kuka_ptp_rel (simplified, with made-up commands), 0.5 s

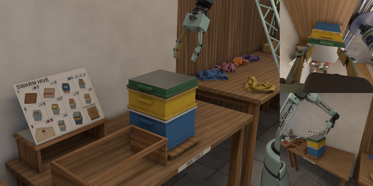R joints 27 29 89 27 78 53, 733 -198 461, 0 50 -87, -100 -1 0, 106. Torso joints 85. Base. Camera -290 1264 874, 64 -69 -34, -73 -68 -1

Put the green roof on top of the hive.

END
